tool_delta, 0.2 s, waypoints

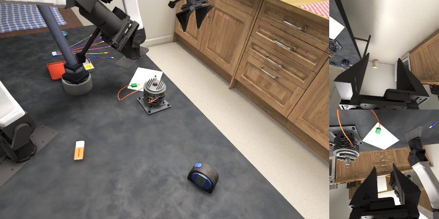R -103 371 642, 49 71 51, -70 -2 71, 45. L 148 387 920, 29 86 -43, 83 -1 55, 75. Camera 533, 6 69 72, 100 -8 0

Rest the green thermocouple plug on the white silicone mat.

done
